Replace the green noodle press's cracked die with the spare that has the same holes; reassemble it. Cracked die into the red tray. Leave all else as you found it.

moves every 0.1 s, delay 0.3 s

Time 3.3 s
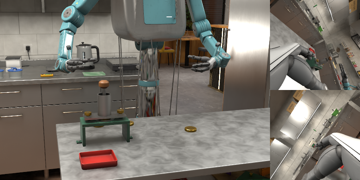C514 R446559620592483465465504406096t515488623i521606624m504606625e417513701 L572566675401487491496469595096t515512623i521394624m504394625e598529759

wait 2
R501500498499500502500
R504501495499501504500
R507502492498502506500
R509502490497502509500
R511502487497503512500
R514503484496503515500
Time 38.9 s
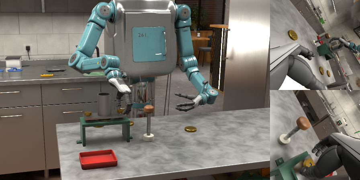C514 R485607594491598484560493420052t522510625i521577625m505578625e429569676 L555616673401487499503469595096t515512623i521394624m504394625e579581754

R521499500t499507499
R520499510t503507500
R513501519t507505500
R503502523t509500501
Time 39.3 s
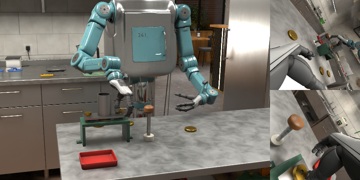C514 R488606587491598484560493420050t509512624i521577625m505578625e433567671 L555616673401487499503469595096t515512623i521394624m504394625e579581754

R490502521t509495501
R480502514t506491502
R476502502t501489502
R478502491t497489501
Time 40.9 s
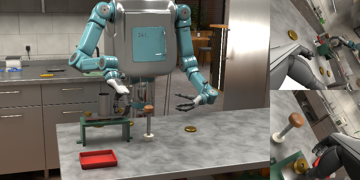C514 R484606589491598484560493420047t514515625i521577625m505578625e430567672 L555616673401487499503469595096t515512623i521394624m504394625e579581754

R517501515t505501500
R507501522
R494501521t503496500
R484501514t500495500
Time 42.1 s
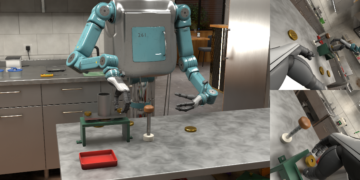C514 R484606598491598484560492420048t516515624i521577625m505578625e426569678 L555616673401487499503469595096t515512623i521394624m504394625e579581754

R497501499508509494500
R498501499510511493500i500495500m500495500
R498501499510511494500t500504500i500495500m500495500
R499501500507507496500t499504500i500495500m499495500
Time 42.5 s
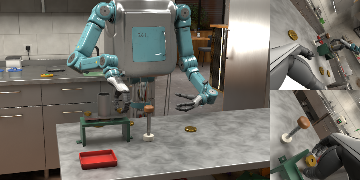C514 R484606598493599488556494417043t516517624i521575625m505576625e426569678 L555616673401487499503469595096t515512623i521394624m504394625e579581754

Ri500495500m499495500
Rt500504500i500495500m500495500
Rt500504500i500495500m500495500
Rt500504500i500499500m500495500
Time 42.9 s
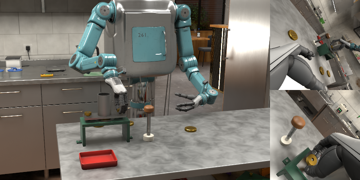C514 R483607598500600500545500411032t515522624i521569625m504569625e429569677 L555616673401487499503469595096t515512623i521394624m504394625e579581754

Rt500504500m500495500
Rt500499500i500501500m500497500
R499500500500497500500t500505499i500494499m500498499
R499500500500481500500t501510498i499490498m500497498
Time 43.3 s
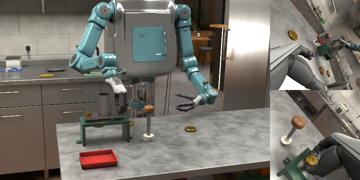C514 R483607598500600500546500411025t515525624i521567626m504564626e429569676 L555616673401487499503469595096t515512623i521394624m504394625e579581754

R500500500500463500500t500508498i500493498m500498498
R499500500500454500500t500508498m500497498e488479478
R499499500500455500500t500509498i500493498m501496499
R499497500500471499500t501510498i499492498
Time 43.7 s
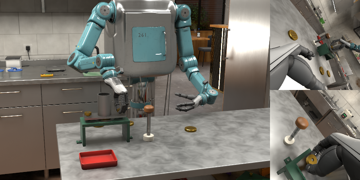C514 R484606598500600500555500417023t515526624i521565626m504564626e427568675 L555616673401487499503469595096t515512623i521394624m504394625e579581754

R499496500t501512497i499490497m501495498
R499497500500498500500t501513497
Rm500494497
Rt501514496i499489497m500494498
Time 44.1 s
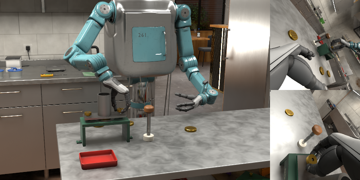C514 R483606598500600500592500460022t515527624i522565625m504564626e425560667 L555617673401487499503469595096t515512623i521394624m504394625e579581754

hold
R499497500
R500485501498502499500
R502475504496504499500
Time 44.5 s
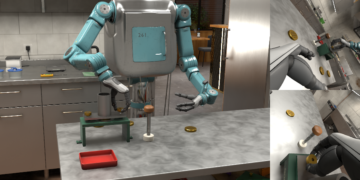C514 R483606598500600500592500461022t515527624i522565625m504564625e425560666 L555616673401487499503469595096t515512623i521394624m504394625e579581754

R511481515494509498500
R521495527491513496500
R526513534491517494500
R526528534493519494500
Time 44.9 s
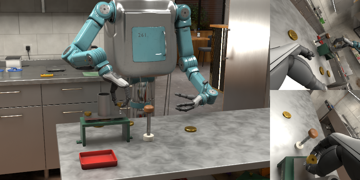C514 R484599599501600496590498457022t515527624i521565625m504563625e422559667 L555616673401487499503469595096t515512623i521394624m504394625e579581754

R523541529497519496500e525534547
R518548521502520498500
R512552513508520500500
R508553507511519502500
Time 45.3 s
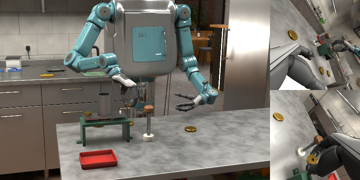C514 R495606612506599484576486437022t515527624i521565625m504563625e422569682 L555616673401487499503469595096t515512623i521394624m504394625e579581754

R504545503510515503500
R502534501508510503500
R501521500504505502500
R500513500
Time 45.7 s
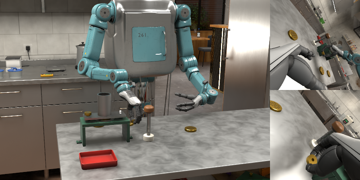C514 R499625617503600493558493419022t515527624i521565625m504563625e437579695 L555616673401487499503469595096t515512623i521394624m504394625e579581754

R500506500
hold
hold
hold
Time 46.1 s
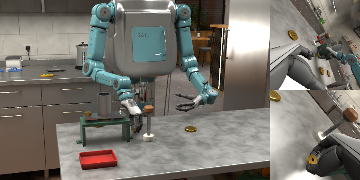C514 R499636618500600500550500413022t515527624i521565625m504563625e443580695 L555616673401487499503469595096t515512623i521394624m504394625e579581754

R500501500t501507499i500495499m500497499
Rt499500500i500499500m500499500
R500501500t500499500i500501500m500501500
Rt500499500i500502500m500502500
Rt500499500i500503500m500503500
Rt500498500i500503500m500503500
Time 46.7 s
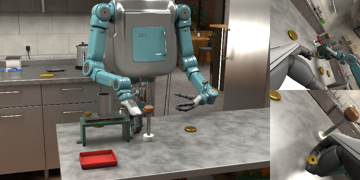C514 R500637618500600500550500413023t515526624i522565626m504563625e443580695 L555616673401487499503469595096t515512623i521394624m504394625e579581754

Rt500493500i500507500m500508500
Rt500495500i499508500
Rt500497500i499507500
Ri499505500
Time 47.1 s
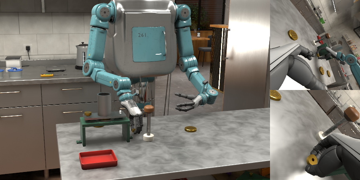C514 R500637618500600500550500413028t515524624i522568625m504567626e443580695 L555616673401487499503469595096t515512623i521394624m504394625e579581754

R500492500500501499500t500497500i500506499m500504500
R499476500498502499500t500494500i500509499m500507500
R497461502494506499500i500504500
R492451504489511498500i500500501
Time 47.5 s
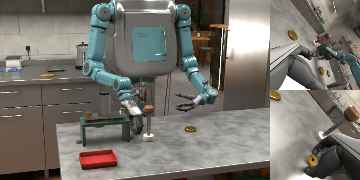C514 R500637618500600500550500413040t515520624i521576625m504573625e443580695 L555616673401487499503469595096t515512623i521394624m504394625e579581754

R487447505487514496500e495503527
R481447505487515495500e488500523
R477449504489515495500e489499519
R473450502490516495500e494500517
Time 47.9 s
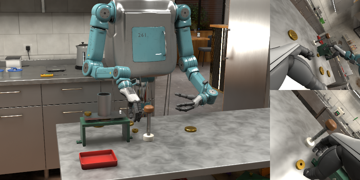C514 R498622618502600491542491410051t515515624i521582625m504580626e442581701 L555616673401487499503469595096t515512623i521394624m504394625e579581754

R470452500493515494500e498500512
R467455498495515495500e499500505
R464459493498515495500
R460464487501515496500
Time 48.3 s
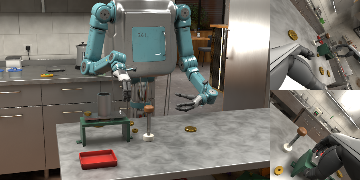C514 R487598619506596472517472406050t515514624i521580626m504580626e438581710 L555616673401487499503469595096t515512623i521394624m504394625e579581754

R457473480503514496500
R456484473506514497500
R459499466508515498500
R465513461510515499500
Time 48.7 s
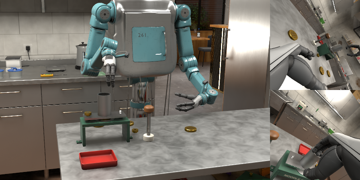C514 R472581615506595469494470405050t515514624i521580626m504580626e437581708 L555616673401487499503469595096t515512623i521394624m504394625e579581754

R472526459512515500500
R478534461514516501500
R485537467513514501500
R493535477511511502500
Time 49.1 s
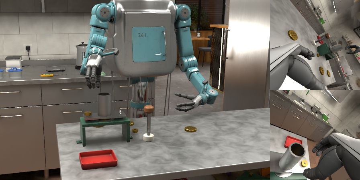C514 R457581603505598479476480405050t515514624i521580626m504580626e438579694 L555616673401487499503469595096t515512623i521394624m504394625e579581754

R497525487507508502500
R500512495
hold
hold
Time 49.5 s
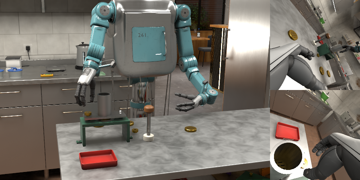C514 R449597590501600499456499410050t515514624i521580626m504580626e444575680 L555616673401487499503469595096t515512623i521394624m504394625e579581754

hold
R500508500t500506500i500495500m500495500
R501515500
R501518500501500501500i500494500m500495500
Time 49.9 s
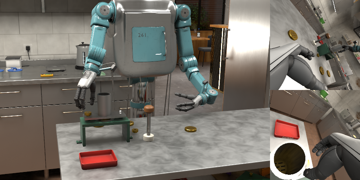C514 R449599589500600500454500411050t515514624i521580626m504580626e445574679 L555616673401487499503469595096t515512623i521394624m504394625e579581754

R501516500t500504500i500494500m500495500
R500512500t500504500i500493500m500495500
R500509500i500493500m500495500
R500505500t500504500i500493500m500494500
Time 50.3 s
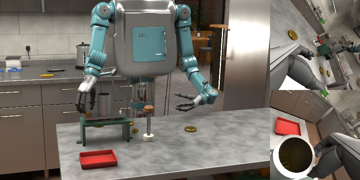C514 R449604589500600500454500411040t515519624i521574626m504575625e445575680 L555616673401487499503469595096t515512623i521394624m504394625e579581754

Rt500504500i500493500m500495500
Rt500504500i500493500m500494500
Rt500505500i500498499m500494500
Rt501500500m500494500
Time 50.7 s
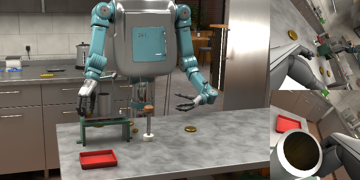C514 R449607589500600500454500411030t515523624i521567626m504569626e446575681 L555616673401487499503469595096t515512623i521394624m504394625e579581754

Rm500494500
Rt501509498i500492498m500497499
R500500500500496500500t502527492i499482494m501493496
R500500501500479500500t504541483i499473489m501488493
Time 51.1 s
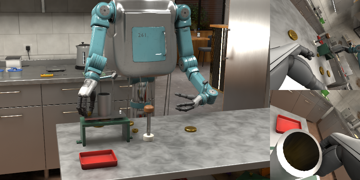C514 R449607589500600500454500411024t515525625i521565626m504562626e446575681 L555616673401487499503469595096t515512623i521394624m504394625e579581754

R500500500500460500500t504539483e459494506
R500500500500451499500t503531488i500477492m501490496
R500500500500449499500t503534485i502474489m501490495
R500500500500448499500t503538483i502471488m501489495
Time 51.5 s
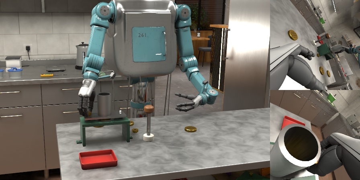C514 R449608589499600500473500404019t515528624i519564625m504561625e442575681 L555616673401487499503469595096t515512623i521394624m504394625e579581754

R501500500500448499500t503541479i499469485m500487493
R501500501500448499500e485475474
R500500501500452500500m501487494
R501499501500469500500t504540480
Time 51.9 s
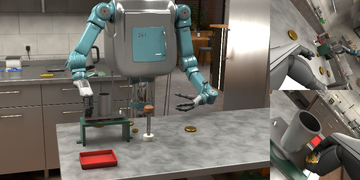C514 R449607589499600500537500407019t516529624i521564626m504561625e423568680 L555616673401487499503469595096t515512623i521394624m504394625e579581754

R500499501
hold
R500499501500500500500
hold
